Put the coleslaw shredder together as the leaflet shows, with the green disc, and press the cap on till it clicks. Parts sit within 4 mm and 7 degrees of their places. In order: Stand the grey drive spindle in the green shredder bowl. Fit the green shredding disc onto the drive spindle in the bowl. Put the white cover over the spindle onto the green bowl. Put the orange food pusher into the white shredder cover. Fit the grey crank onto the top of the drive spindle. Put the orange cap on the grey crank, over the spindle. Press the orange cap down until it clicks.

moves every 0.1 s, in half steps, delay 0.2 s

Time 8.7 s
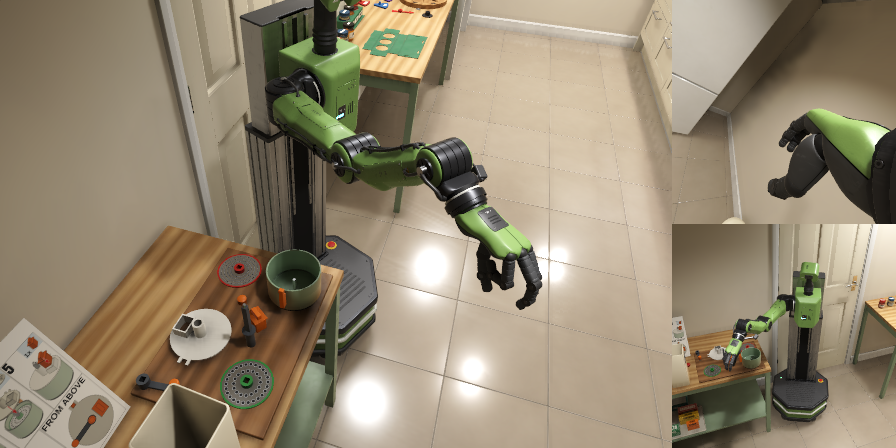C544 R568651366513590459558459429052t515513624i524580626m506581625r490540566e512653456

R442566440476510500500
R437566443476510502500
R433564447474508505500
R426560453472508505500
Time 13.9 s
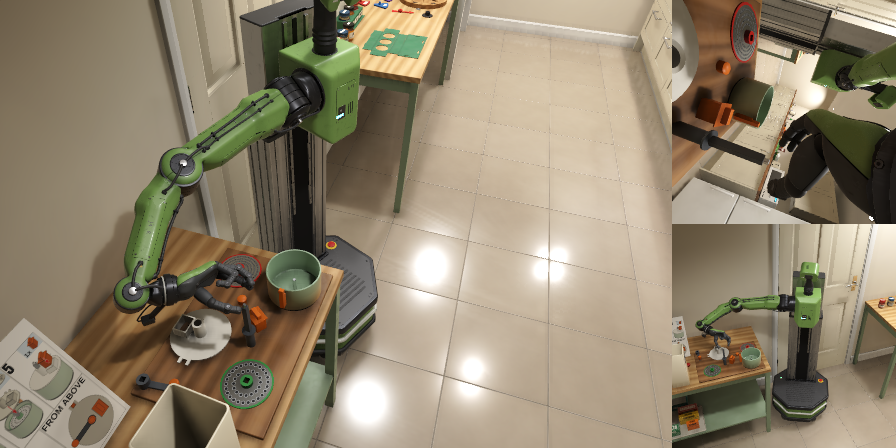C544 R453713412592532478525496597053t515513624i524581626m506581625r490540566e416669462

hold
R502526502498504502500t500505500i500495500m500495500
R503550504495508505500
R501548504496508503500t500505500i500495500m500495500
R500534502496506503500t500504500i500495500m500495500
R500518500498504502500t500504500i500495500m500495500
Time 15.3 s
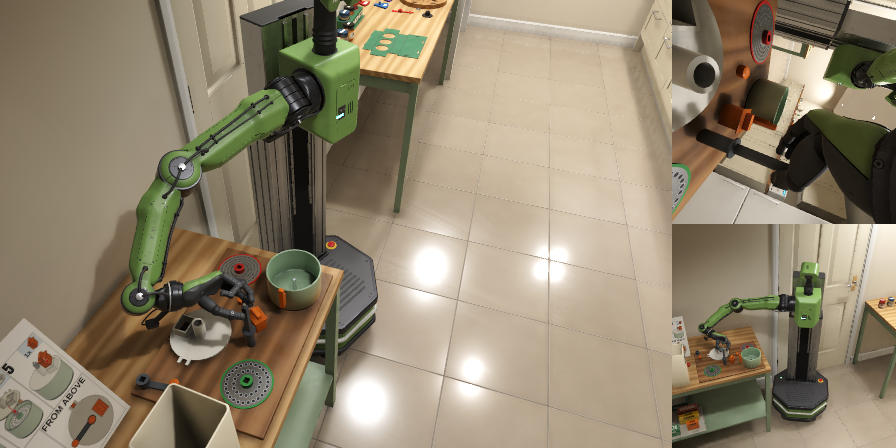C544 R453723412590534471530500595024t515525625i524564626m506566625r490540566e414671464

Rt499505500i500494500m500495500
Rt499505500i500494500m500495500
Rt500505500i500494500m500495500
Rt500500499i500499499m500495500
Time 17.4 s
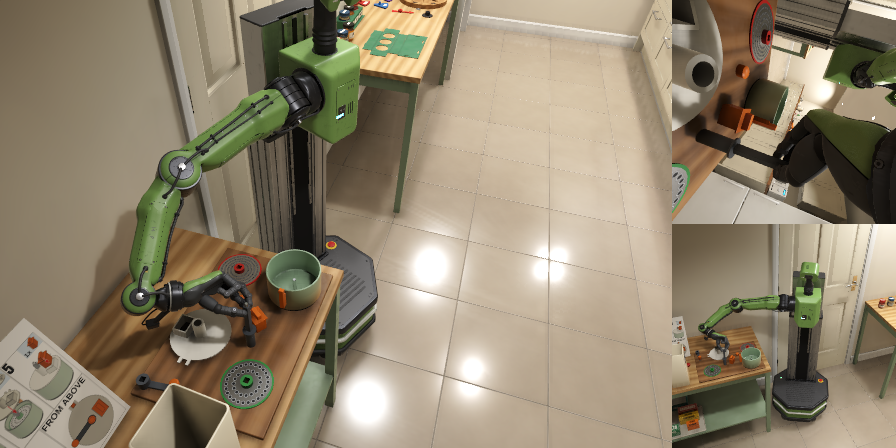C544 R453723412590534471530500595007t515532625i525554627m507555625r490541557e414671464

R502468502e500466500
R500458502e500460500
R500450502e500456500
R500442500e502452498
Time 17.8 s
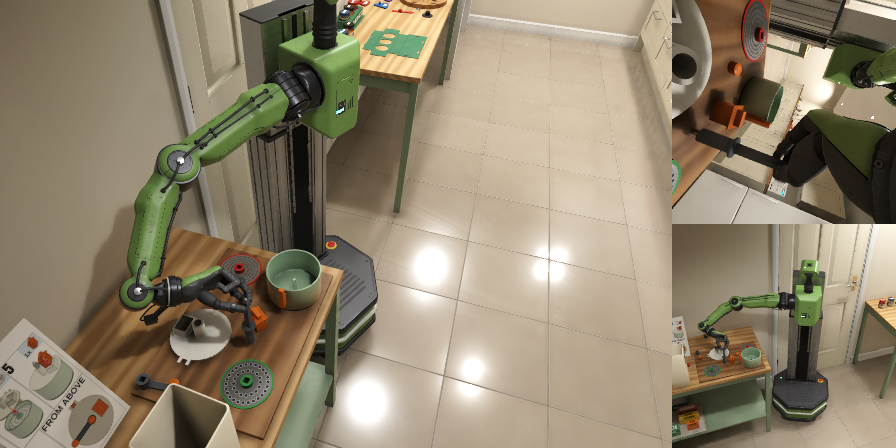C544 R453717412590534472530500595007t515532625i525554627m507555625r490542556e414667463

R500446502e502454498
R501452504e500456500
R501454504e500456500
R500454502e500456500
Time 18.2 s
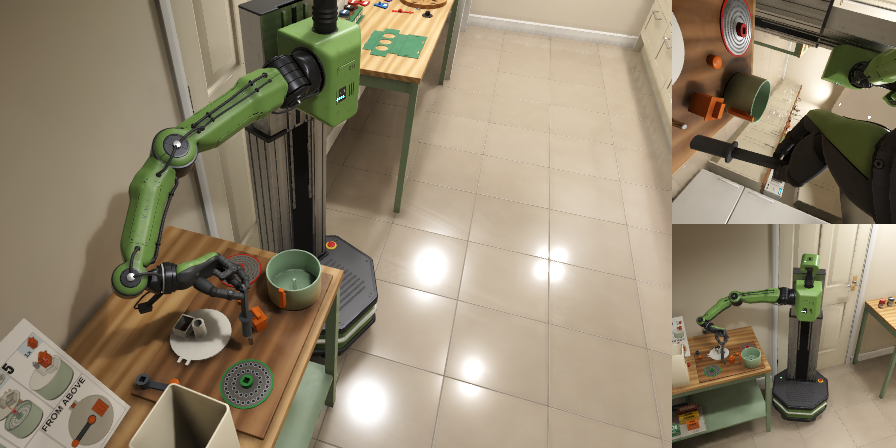C544 R453706412590533472530499595007t514532625i525554627m507556626r490542556e414657463

R500454502e500456500
R501454504e500456500
R501452504t503513497m499495497r500501500e500456500
R502454502e500456500
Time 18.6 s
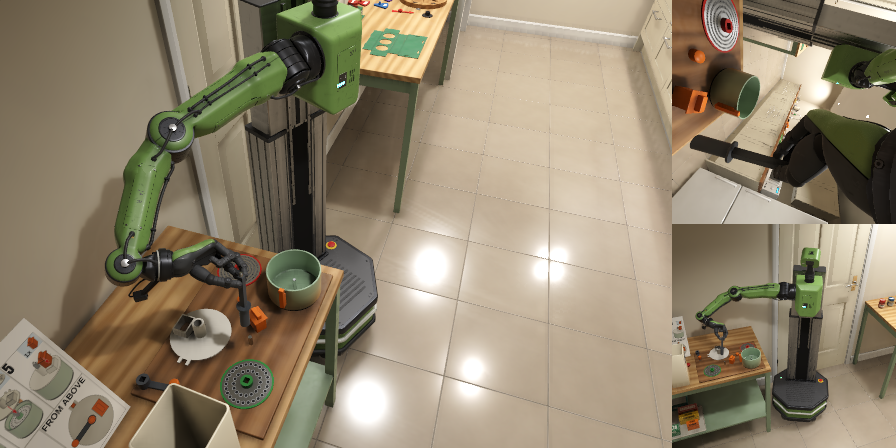C544 R453696412590533472530499595007t514532625i525554627m507556626r490542556e414647463

R502452502e500456500
R500452502e500456500
R500454502e500456500
R501456504e500456500
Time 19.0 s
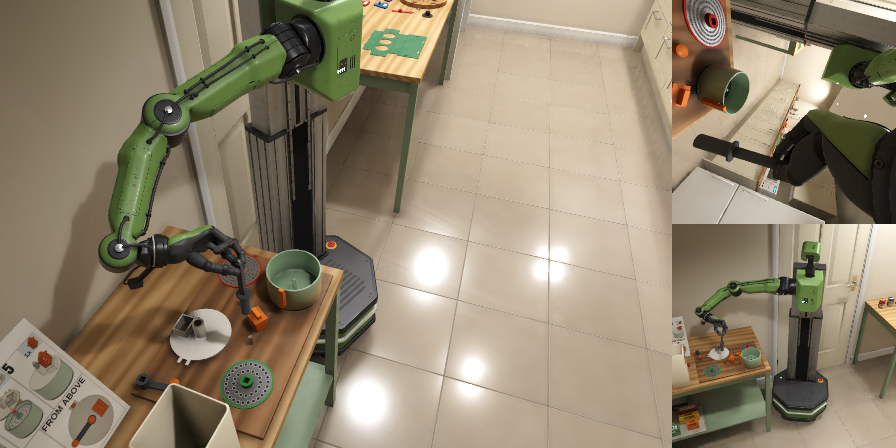C544 R453686412590533472530499595007t515532625i525554627m506555625r490543556e414637463

R501454504e500456500
R500454502e500456500
R500460502e498458500
R500472502e498466502
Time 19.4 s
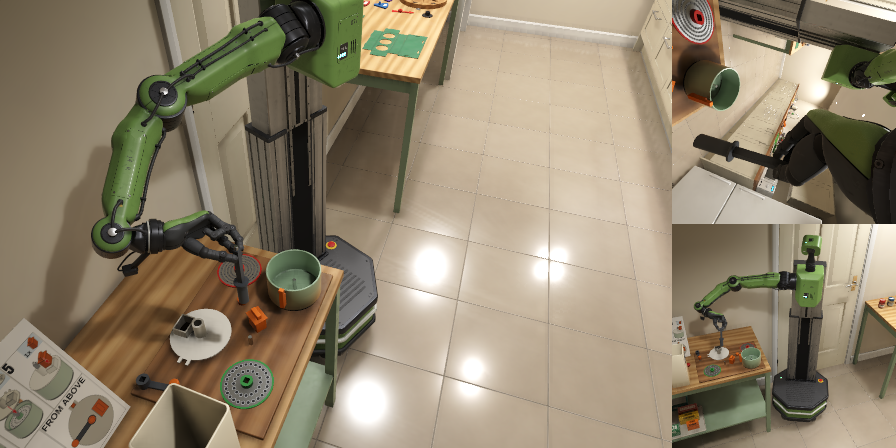C544 R453676412590533472530499595007t515532625i525554627m506555625r490543556e414627463

R500484502e498482500
hold
hold
R519526525504494497500
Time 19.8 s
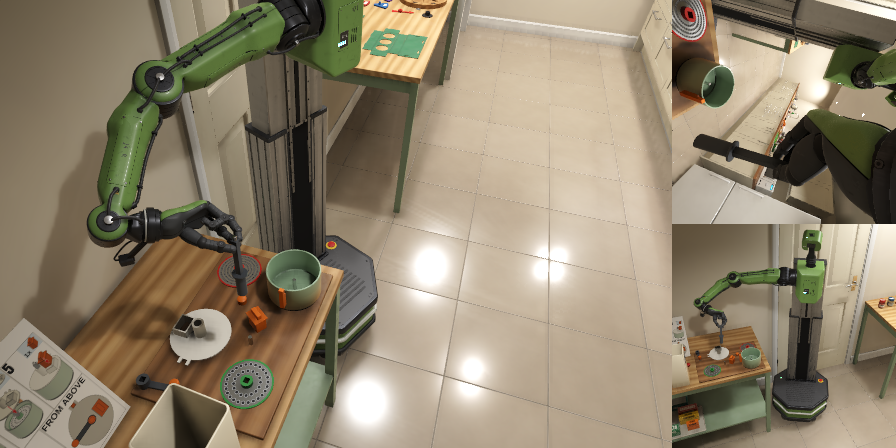C544 R453671412590534472530500595007t515532625i525554627m506555625r490543556e414620464

R538552554505490495500
R546560571507488495500
R544556575508488497500
R543552578508490497500
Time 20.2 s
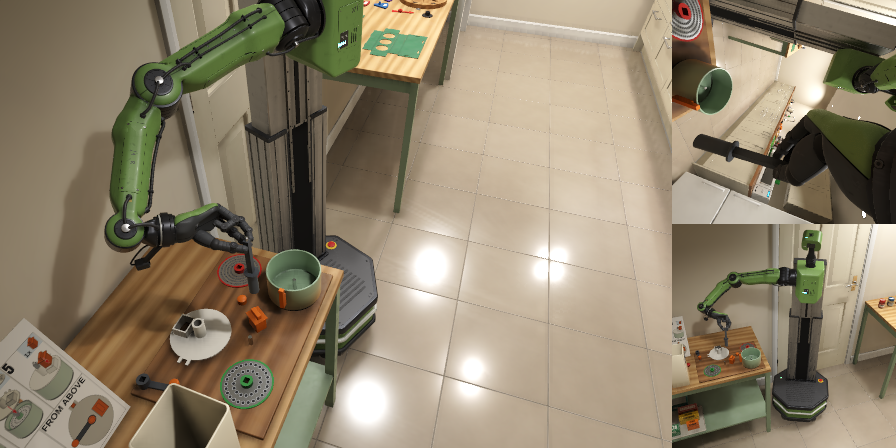C544 R458679420592532477526496597007t515532625i525554627m506555625r490543556e413621465

R541548580508492497500m500496499
R542548582508496497500
R540546582506498499500
R534548575503502504500
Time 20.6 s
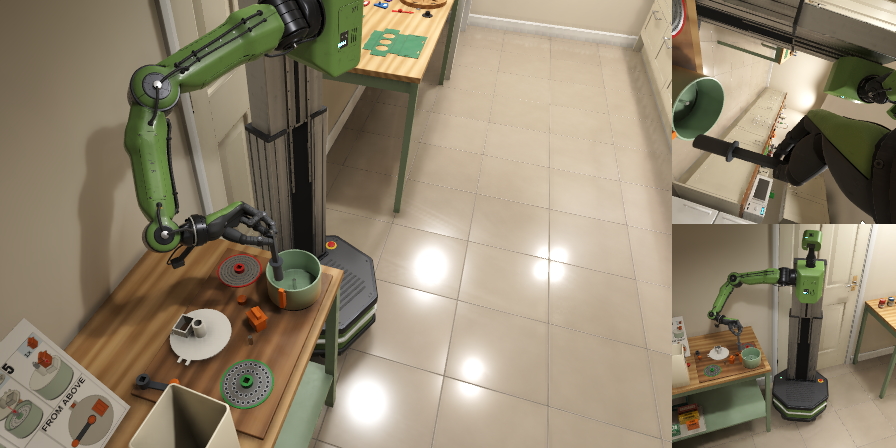C544 R468690437594530485519490598007t515532625i525554627m506556625r490543556e410623468

R530548562499508508500
R519544539498510509500
R510534519496510509500
R503520506497506507500
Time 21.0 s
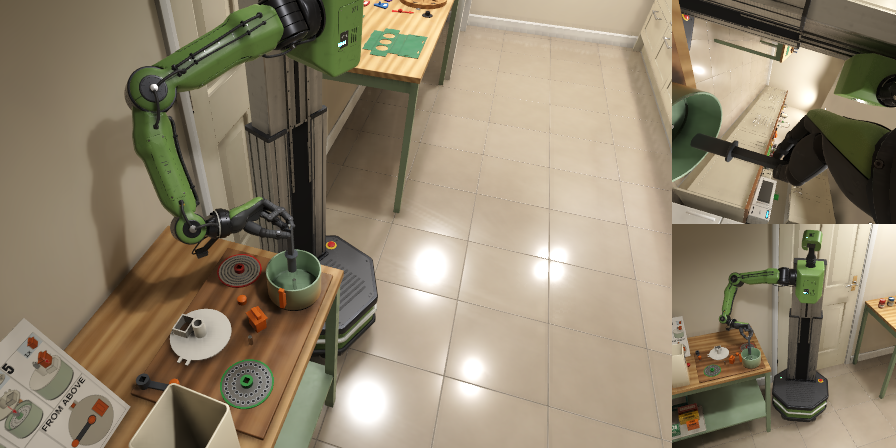C544 R475700452593533481523490597007t515532625i525554627m507556626r490543556e407625471

hold
hold
hold
R500494500502498498500
R498488498501496496500
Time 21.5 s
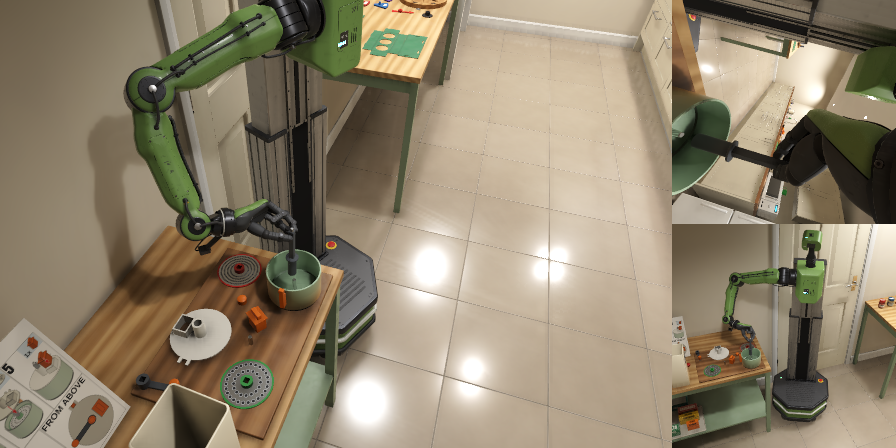C544 R476704453591536477527492596007t515532625i525554627m507556626r490543556e406626473

R500486498501496496500
R500488498501496496500
R500492500
hold
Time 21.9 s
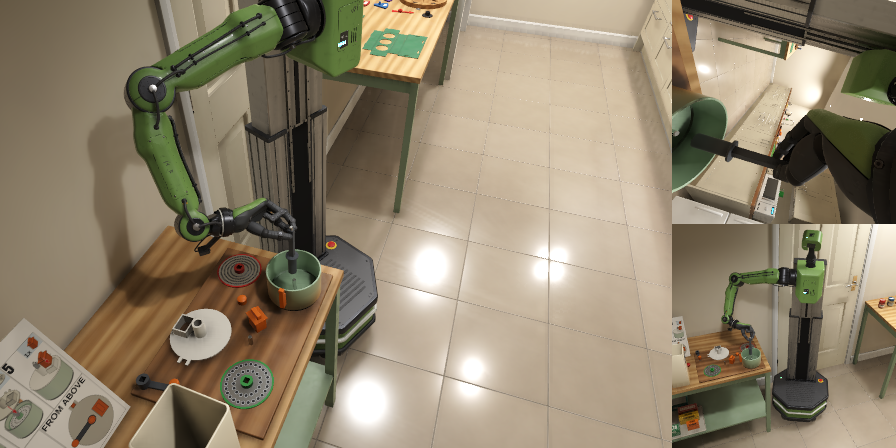C544 R475702453592534479525491596007t515532625i525554627m507556626r490543556e406626473

hold
Rt504513496m499495497
R500498500
R500504500
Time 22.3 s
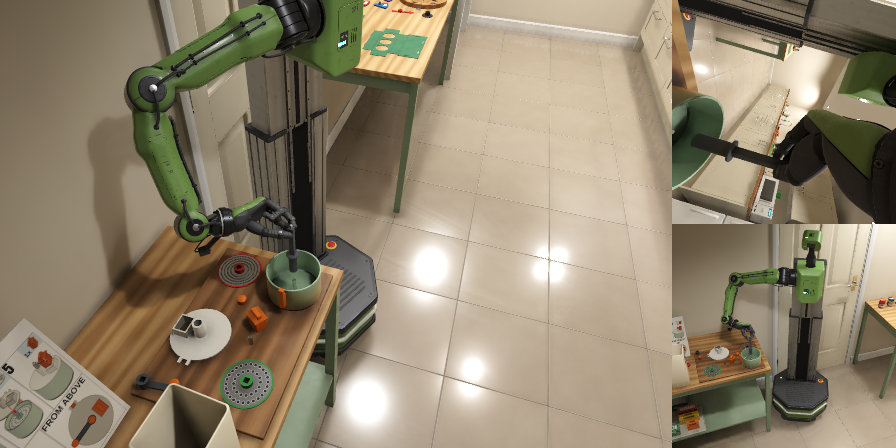C544 R475701453592533481524490597007t515532625i525554627m507556626r490543556e406626472

R500518500500500500500e500518500
R500534502e500536500
R500546500e500544500
R500546498e500546500
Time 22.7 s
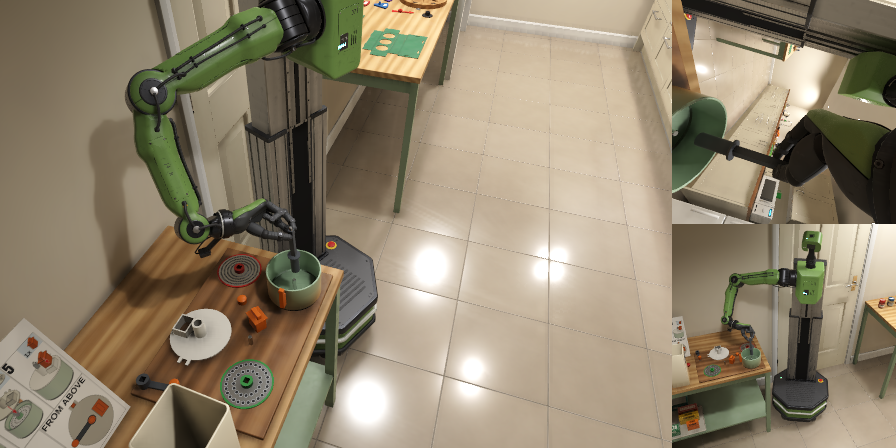C544 R475704453592533481524490597007t516532625i525554627m506555625r490543556e406627472

R500538500e500540500
R502522500e500524500
hold
hold
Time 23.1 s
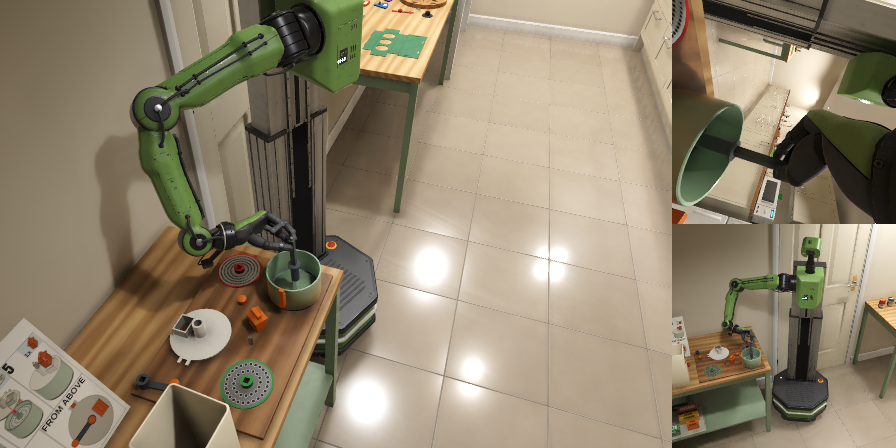C544 R475713453593532481524490597007t515532625i525554627m506555625r490543556e406637472

hold
hold
hold
R500494502
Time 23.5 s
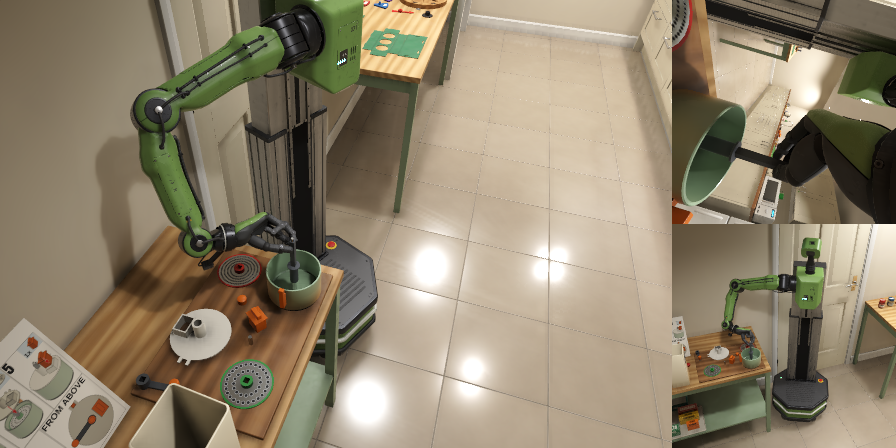C544 R475713452592533481524490597007t516532625i525554627m506555625r490543556e406638472

R500486502t502513496m500496498e500486500
R500480502e500480500
R500484500e500484500
R500492500
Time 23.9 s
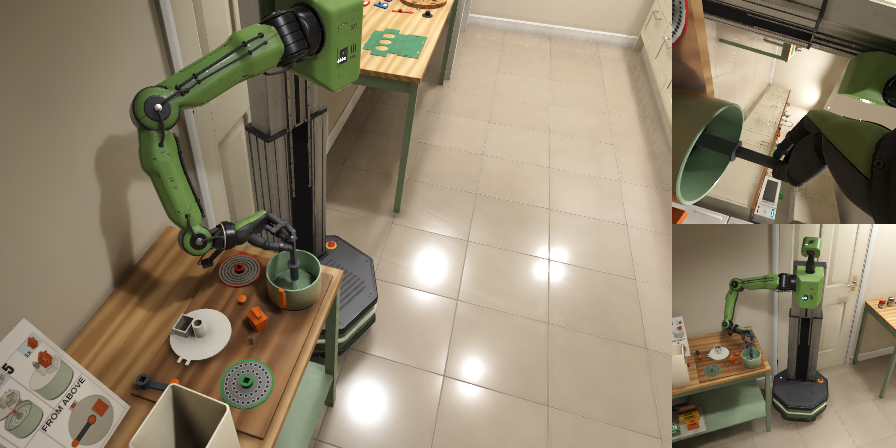C544 R475711453592533481524490597007t516532625i525554627m506555625r490543556e406636472

hold
hold
R500506502498504498500
R498510502496506499500
R498508502
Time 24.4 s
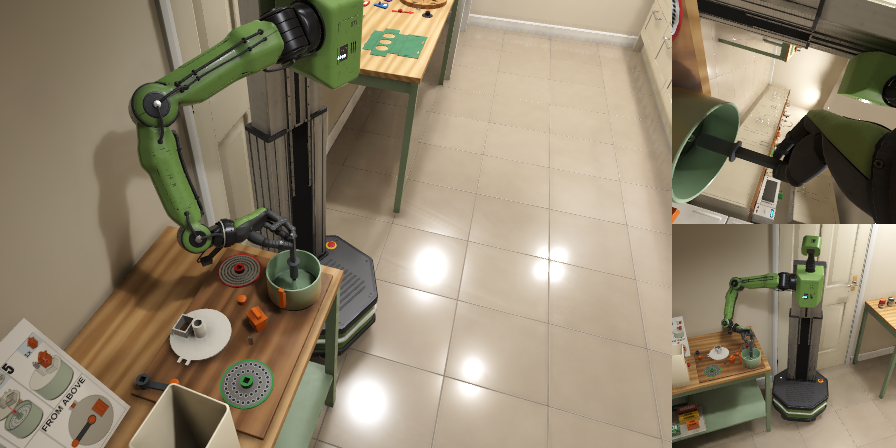C544 R475710453593533481524490597007t516532625i525554627m506556625r490543556e406634472

hold
hold
hold
R500504502
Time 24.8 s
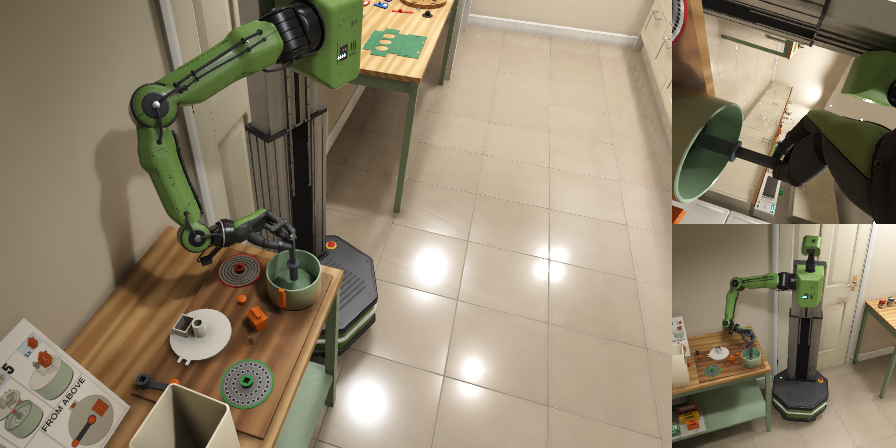C544 R475711453592532478526492596007t516532625i525554627m506556625r490543556e405636474

R500512502e500512500
R500518500e500520500
R500516498e500516500
hold
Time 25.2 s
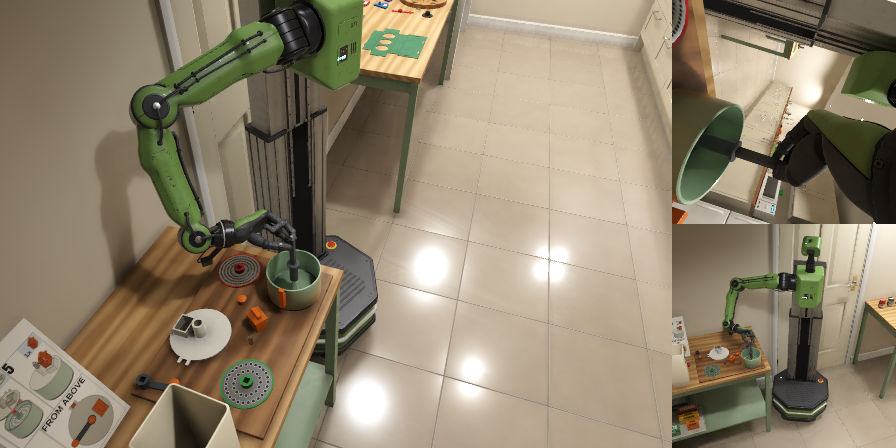C544 R475712453592532478526491596007t516532625i525554627m506556625r490543556e405637474

Rt501513497
hold
hold
hold
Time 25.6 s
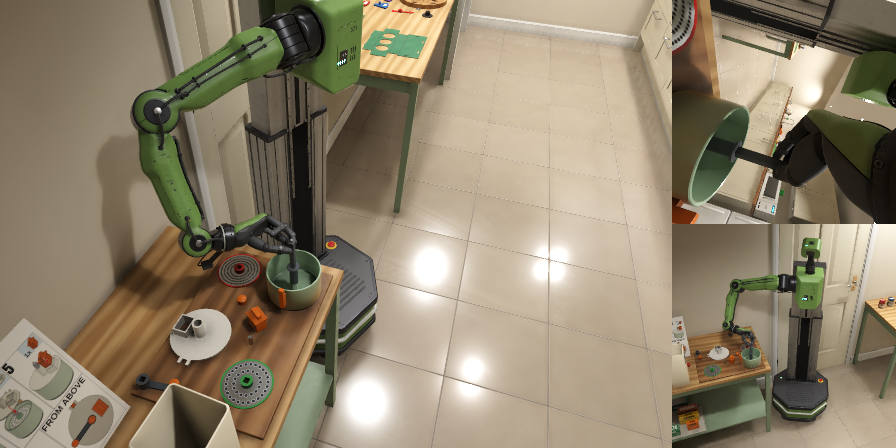C544 R475714453592532478526491596007t515532625i525554627m506556625r490543556e405639474

R500504500
R500516502e500516500
R502530502e500532500
R502538500e500540500
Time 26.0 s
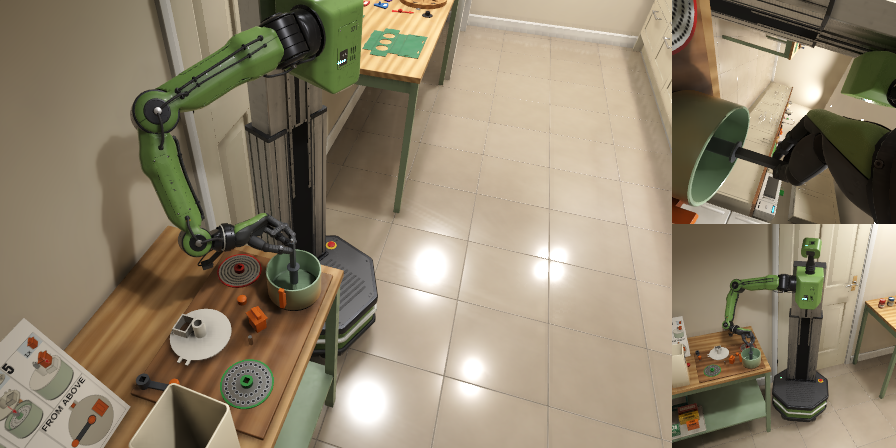C544 R475715453592532478526491596007t515532625i525554627m506556625r490543556e405639474

R500534498e500534500
R500518498e500518500
hold
hold
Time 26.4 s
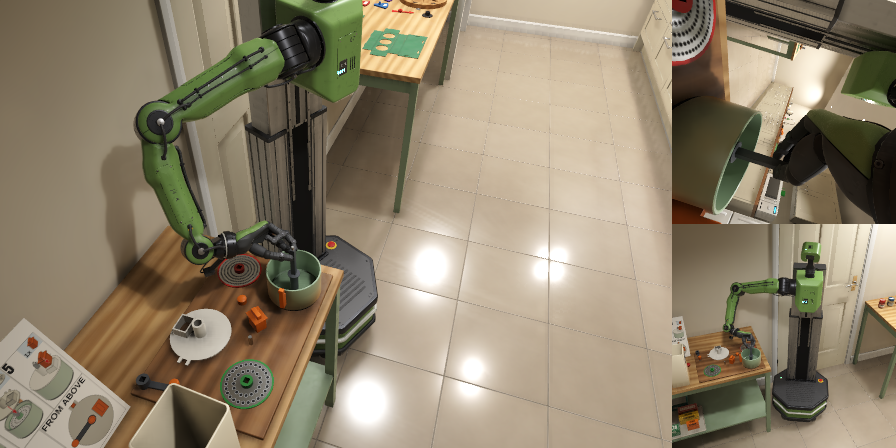C544 R475722453592532478526491596007t515532625i525554627m506556625r490543556e405646474

hold
hold
Rt501508498i499495498m500498499
Rt500501500i500499500m500499500
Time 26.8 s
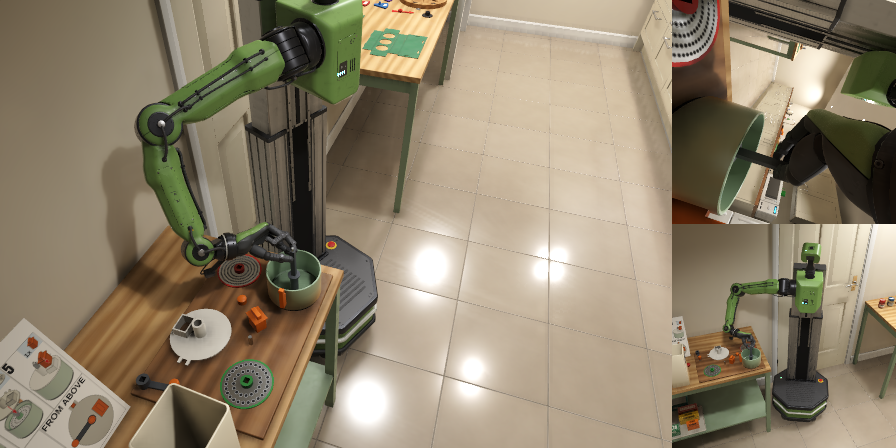C544 R475722453592532478526491596007t515532625i524554627m506556625r490543556e405647474

Rt500499500i500501500m500501500
Rt500498500i500503500m500503500
Rt500497500i500504500m500504500
Rt501495499i500509499m500507500r500499501
Rt501488499i500521498m500514500r500499505
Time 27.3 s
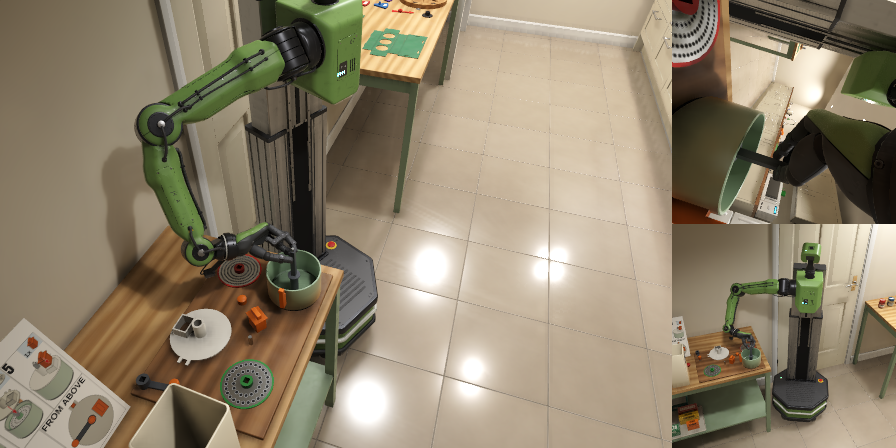C544 R475722453592532478526491596010t514530626i524554627m506557625r490543556e405647474

Rt501492499i499518498m500511500r500499505
Rt500497500i499511499r500499505
Ri500502500r500499505
R500496500500498498500t500502500i500499500r500499504
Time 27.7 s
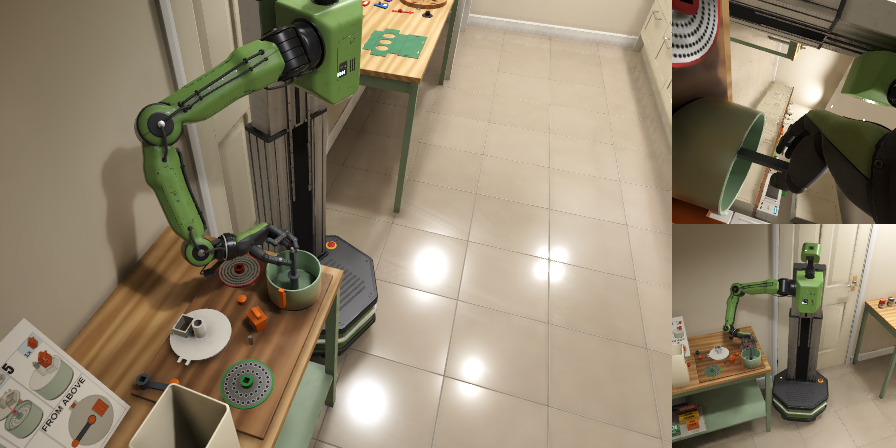C544 R475722453592532478526491596034t515520625i524570625m506570625r490542560e405647474

R500484500501494494500i500499500r500499503
R500468498504490491500
R501456496508484488500
R502456498508484488500
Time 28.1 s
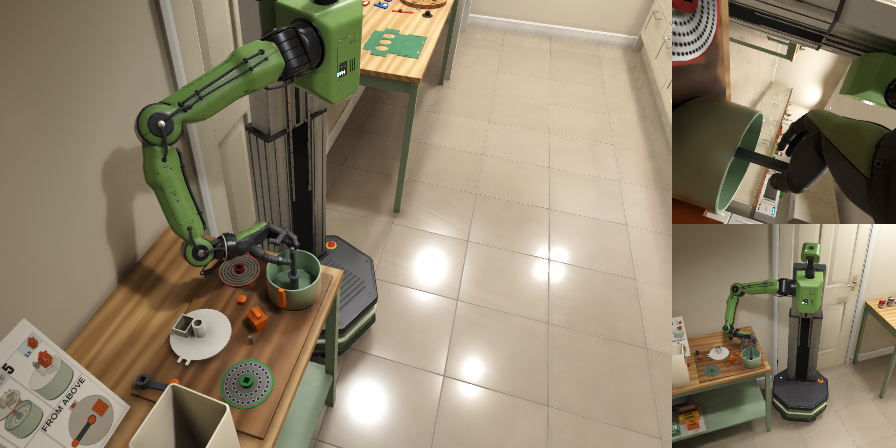C544 R475721453593530480524491597034t515522625i524572625m506571625r490541565e406647473

R500474498504492491500
hold
hold
hold
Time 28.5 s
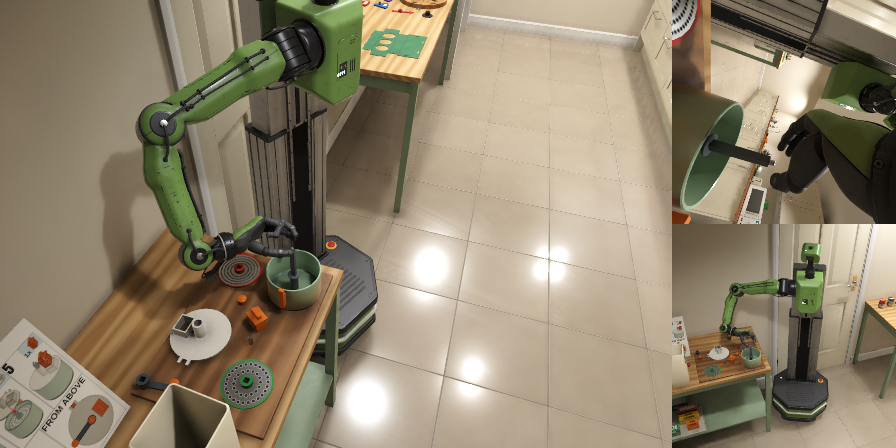C544 R475713452597524490514485598034t515522625i523572625m506571625r490540566e407645471

hold
R509474474509504492500t500498500i500502500m500503500
R515450446518508487500t500489500i500511500m500511500
R511458437522510498500t500486500i500514500m500514500
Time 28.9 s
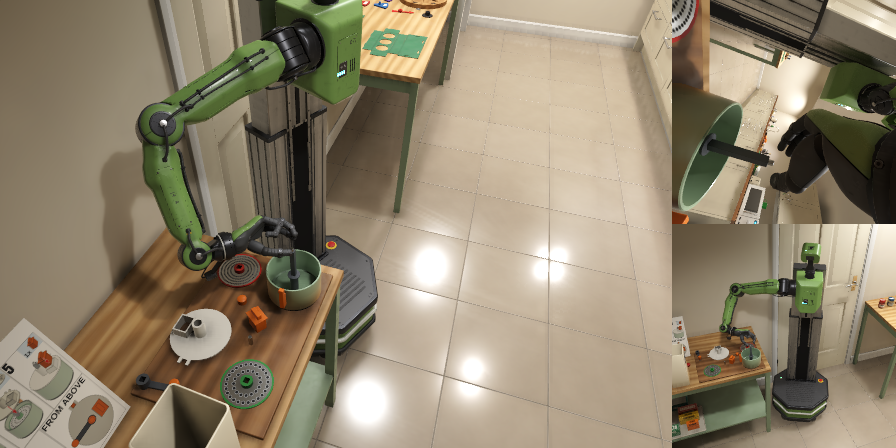C544 R475713452597523490514485598034t515522625i523572625m506571625r490540566e407646471

R503478438525512514500
R500492443527514524500
R496498448525516526500
R493502452523516526500
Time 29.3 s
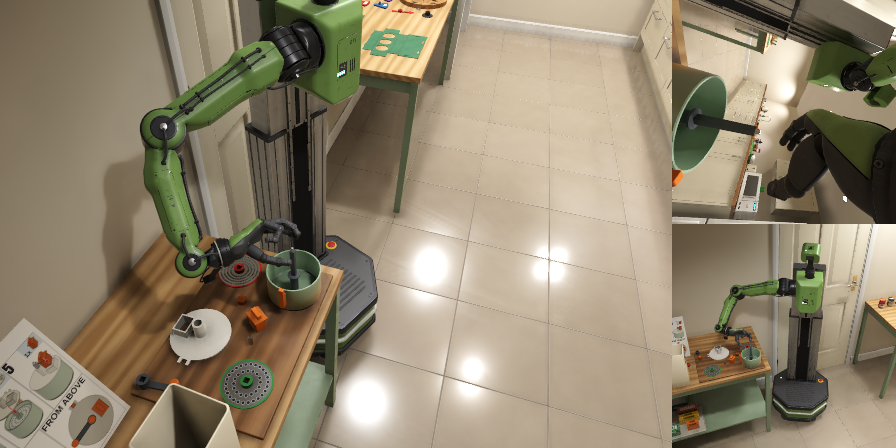C544 R477705440596525487521470593059t515510625i523584625m506584625r490540566e409650471

R492502455521516527500
R490502455521516527500
R488500457521518527500
R486500458521520525500
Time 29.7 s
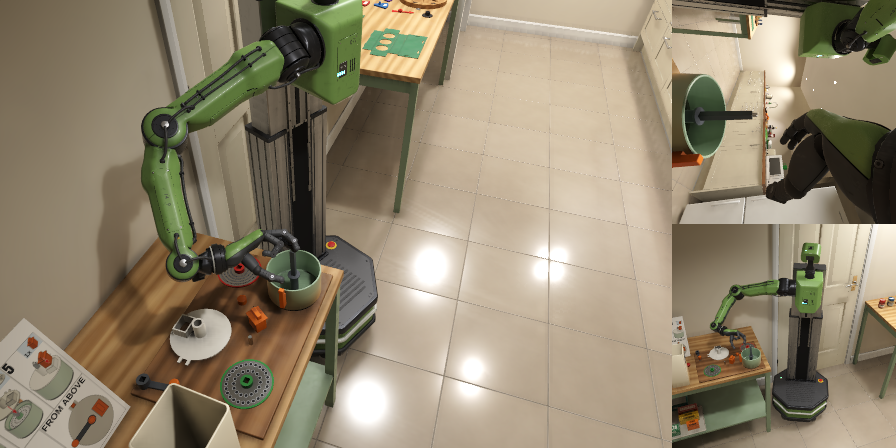C544 R475706429587546483538459583063t515508625i523586625m506586625r490540566e410647469

R486498458521520525500
R484498458521520525500
R485496460521520525500
R485496460520522523500
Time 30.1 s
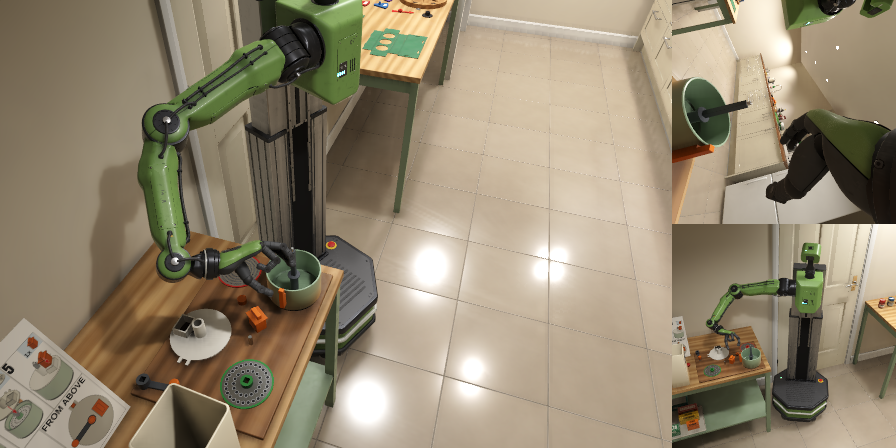C544 R472706420574564481556456570063t515508625i523586625m506586625r490540566e412643466

R483494461518524523500
R481494461518524523500
R483492461518524523500
R482490459520524521500
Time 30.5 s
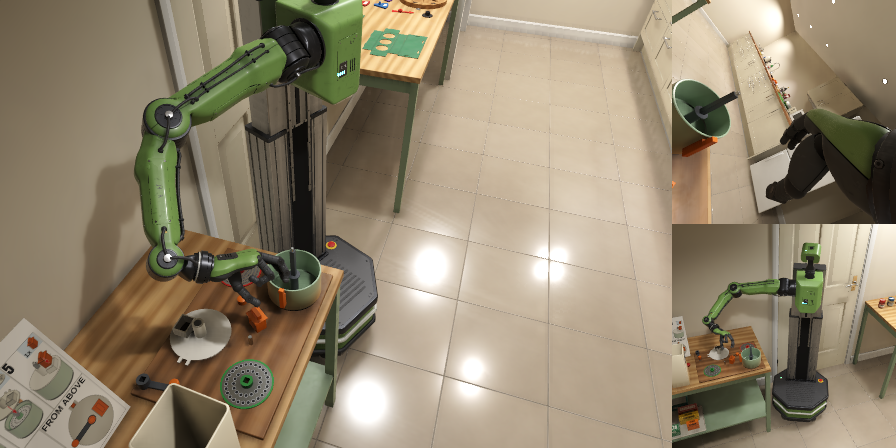C544 R467706411558579481574458552063t515508625i523586625m506586625r490540566e414639463

R482488459520524519500
R483488461518526519500
R483484462518528521500
R485482464518528519500
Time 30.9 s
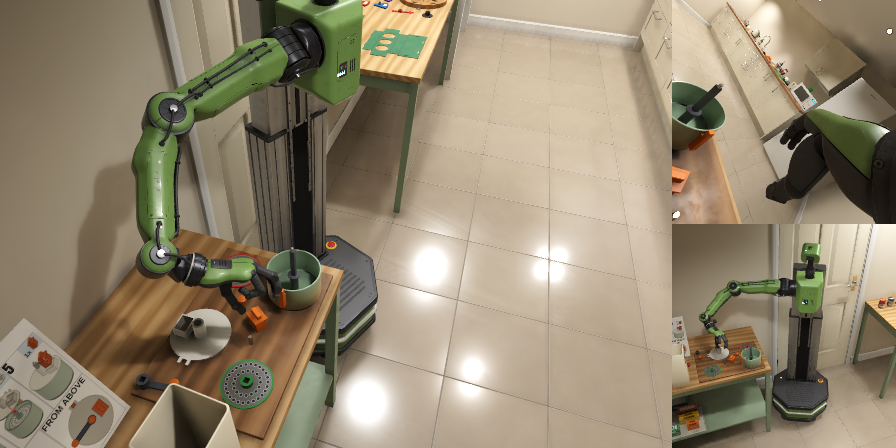C544 R463704403542590485588464532063t515508625i523586625m506586625r490540566e417634460

R485482464516528519500
R487482464516528519500
R489478463516528519500
R492478467515530517500
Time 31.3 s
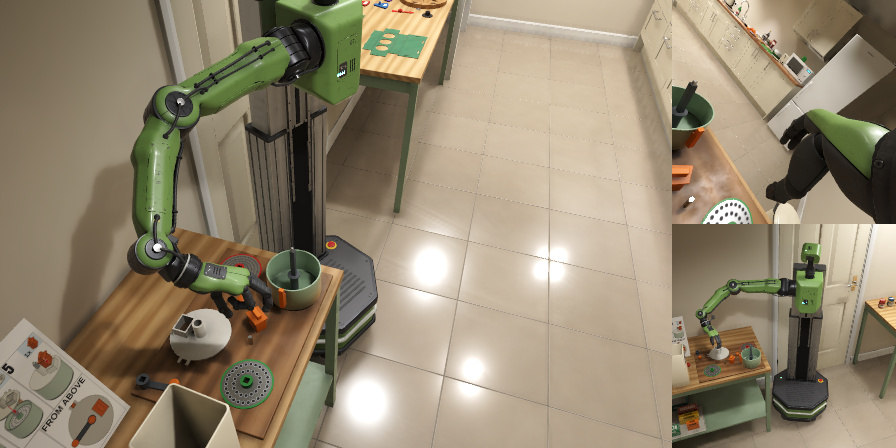C544 R458701395525596491597475508063t515508625i523586625m506586625r490540566e421628457

R494476467515530517500
R497476470515528517500
R499480474515526517500
R501488484510516510500
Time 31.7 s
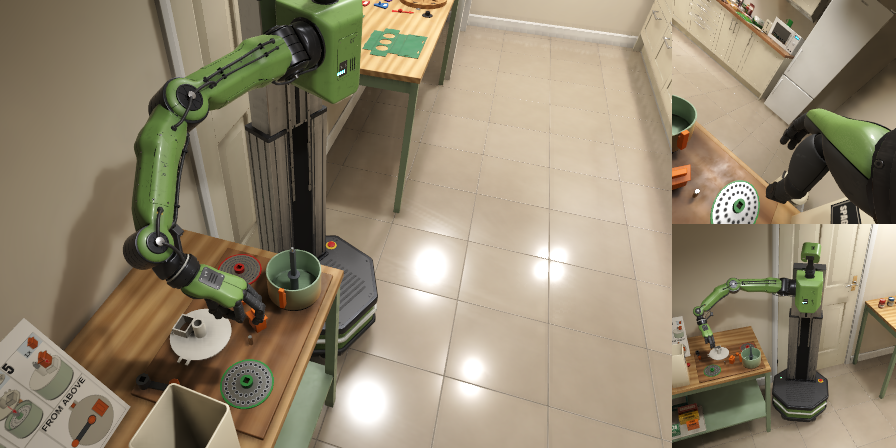C544 R456696388511599498598489484063t515508625i523586625m506586625r490540566e427622454

R501494494
hold
R500500500500500500500
hold
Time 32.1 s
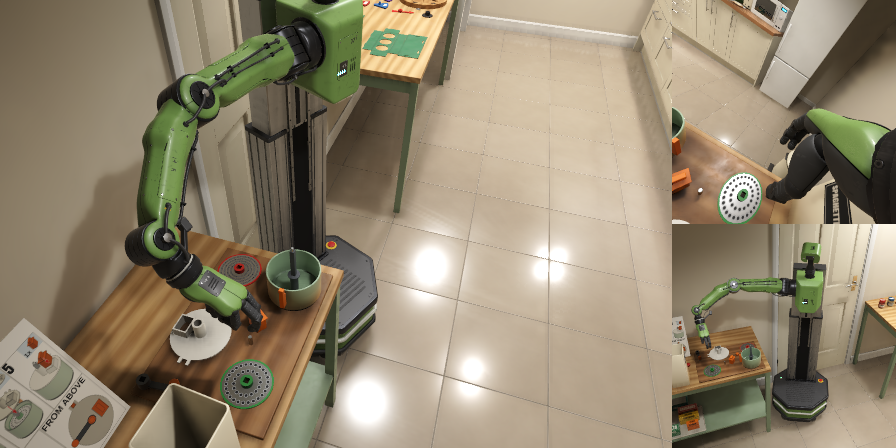C544 R455693384503600505596499472063t515508625i523586625m506586625r490540566e432620452

hold
R500500500
R498504500e500508500
R498516500e500518500
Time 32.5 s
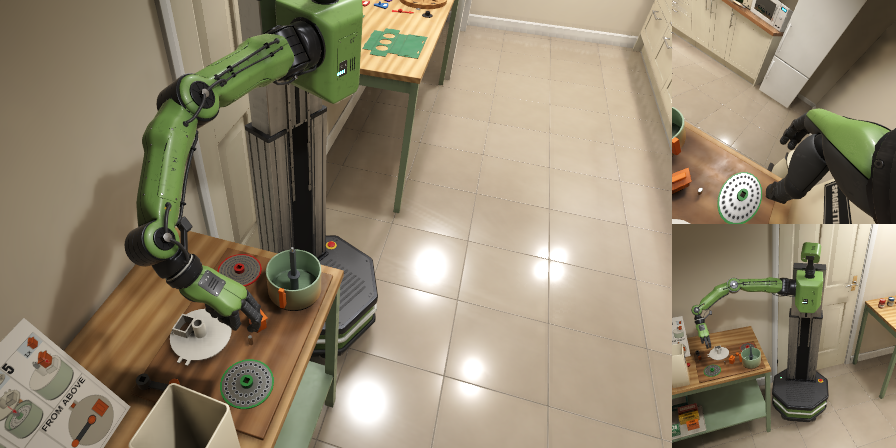C544 R455693384503600505596499472063t515508625i523586625m506586625r490540566e432620452

R500528500e500530500
R502536500e500538500
R502546500e500542500
R500554500e498546500
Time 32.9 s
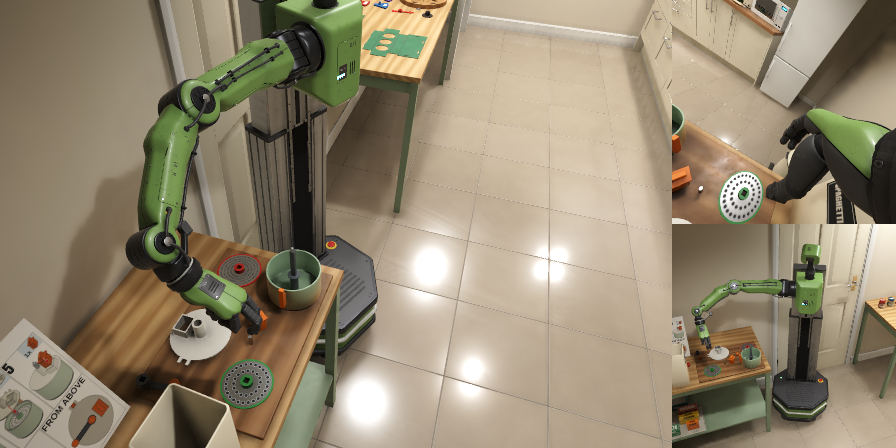C544 R455697384503600505596499472063t515508625i523586625m506586625r490540566e432623452

R500554500e498546500
R500548500e500546500
R500546498e500544500
R500544498e500544500
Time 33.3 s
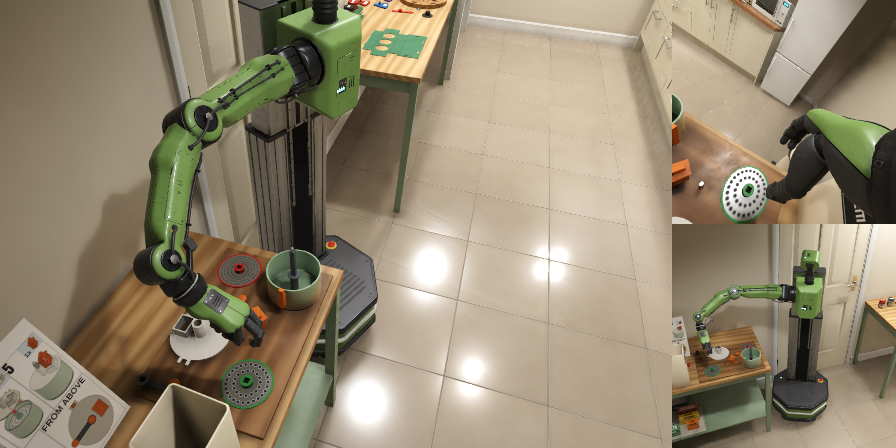C544 R455708384503600505596499472063t515508625i523586625m506586625r490540566e432633452

R502544498e500544500
R502546498e500544500
R500546500e500544500
R500546500e500544500
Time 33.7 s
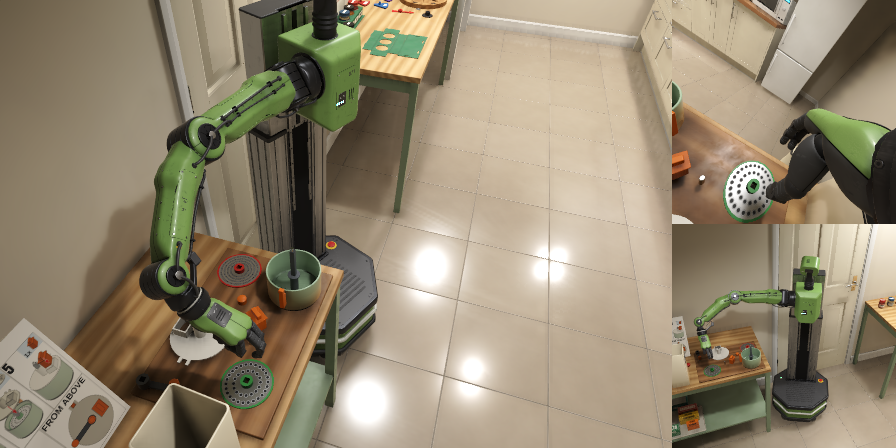C544 R455718384503600505596499472063t515508625i523586625m506586625r490540566e432643452

R500544498e500544500
R500546498e500544500
R500544500e500544500
R500546500e500544500
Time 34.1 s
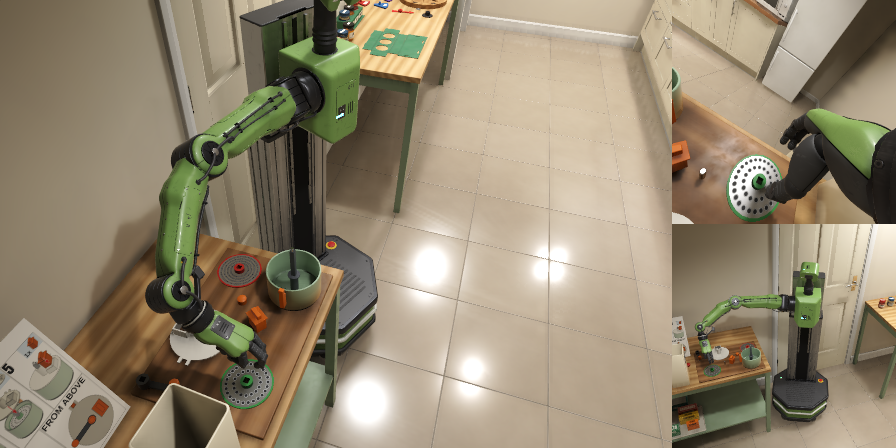C544 R455728384503600505596499472063t515508625i523586625m506586625r490540566e432653452

R502544498e500544500
R502540498e502542500
R500530500e502538500
R500518500e502526500
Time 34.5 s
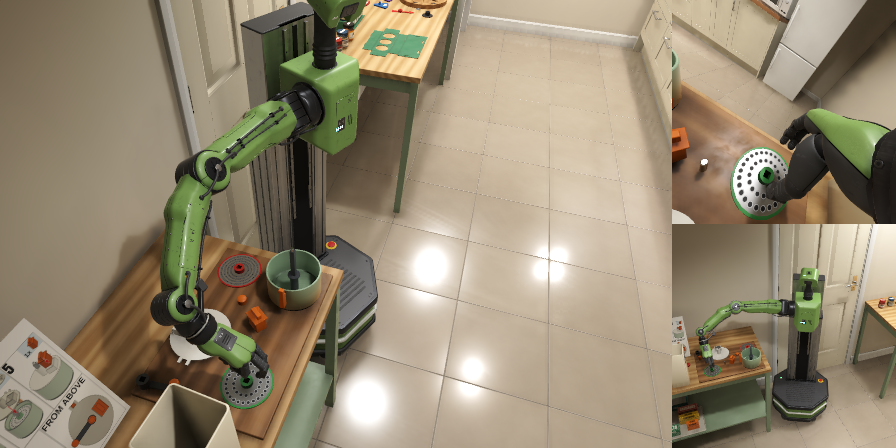C544 R455738384503600505596499472063t515508625i523586625m506586625r490540566e432663452

hold
hold
hold
hold
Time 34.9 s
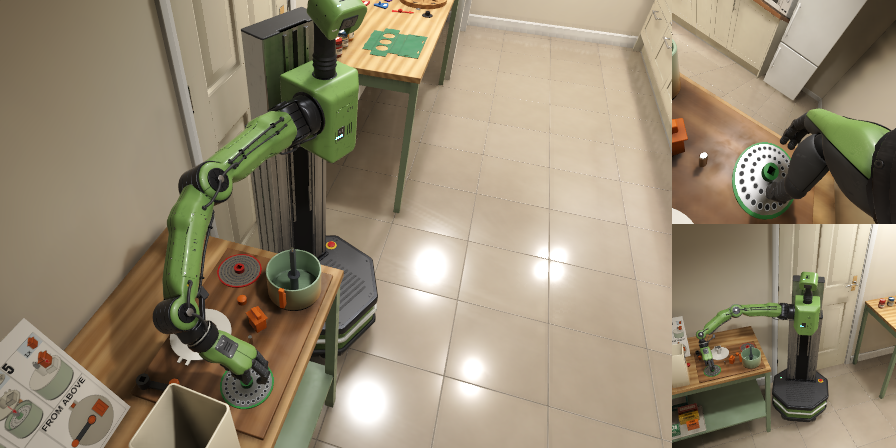C544 R455742384503600505596499472063t515508625i523586625m506586625r490540566e432669452

hold
R500530502496502503500t500505500i500495500m500495500
R500554502491506504500
R500552502491506504500t500505500i500495500m500495500
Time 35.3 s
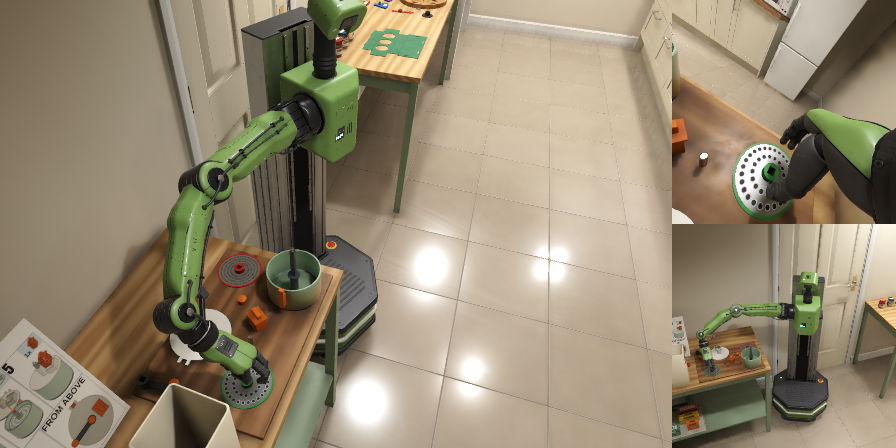C544 R455743384503600505596499472062t515508625i523586625m506586625r490540566e432669452

R500534502494504503500t500504500i500495500m500495500
R500518502t500504500i500495500m500495500
Rt500504500i500495500m500495500
Ri500495500m500495500
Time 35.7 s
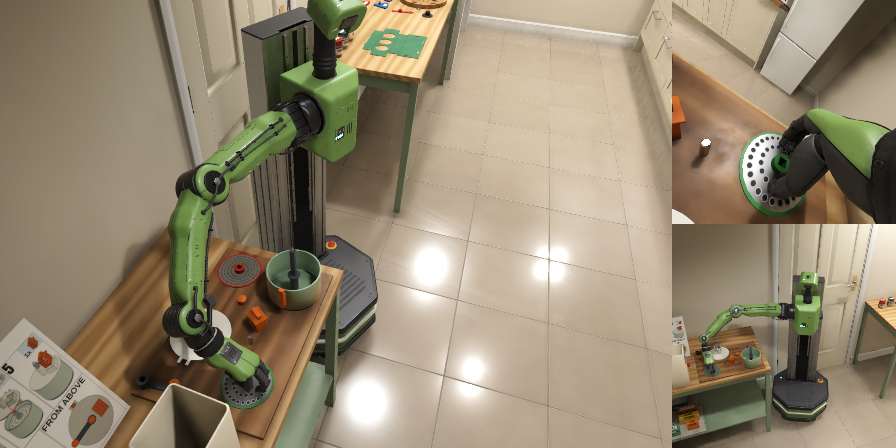C544 R455752384500600500595500468050t515513625i523579625m506579625r490540566e430671453

Rt500505500i500495500m500495500
Ri500495500m500495500
Rt500505500i500495500m500495500
Rt500505500i500495500m500495500
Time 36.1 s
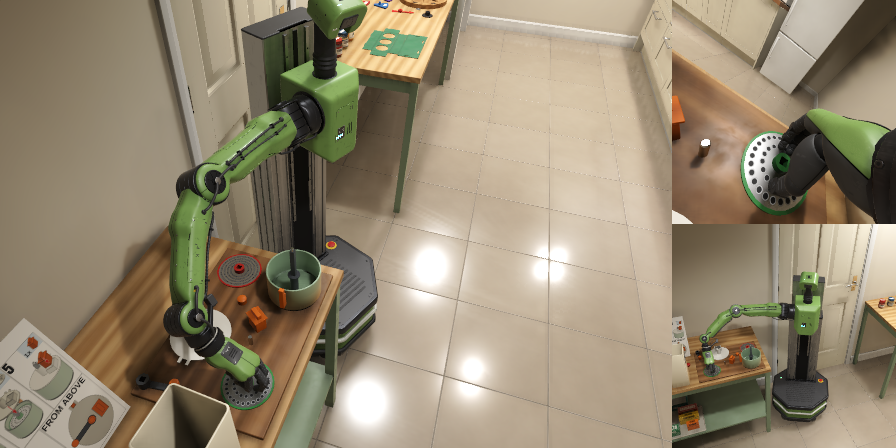C544 R455752384500600499595500468042t515516625i523573625m506573625r490540566e430671453

Rt500506500i500495500m500495500
Rt500506500i500495500m500499500
Rt500507500i500495500
Rt500507500i500499500m500501500
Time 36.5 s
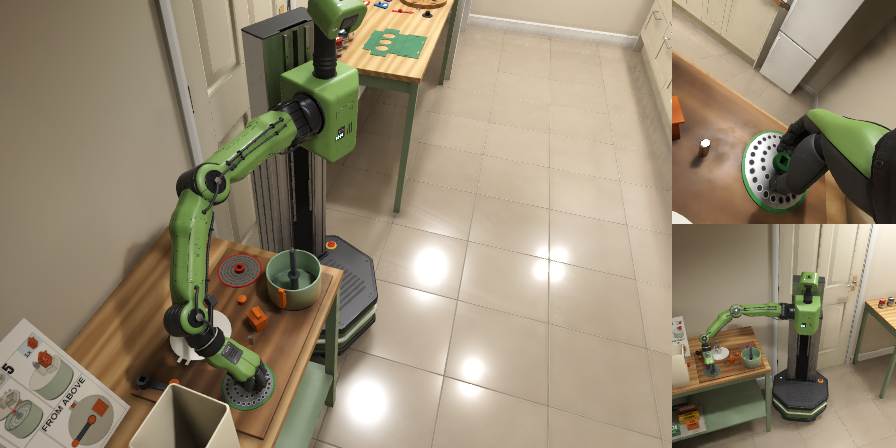C544 R456752384500600499595500468034t515519625i523567625m506569626r490540566e430671452

Rt500508500
Rt500508499
Rt500509499
Rt501509499
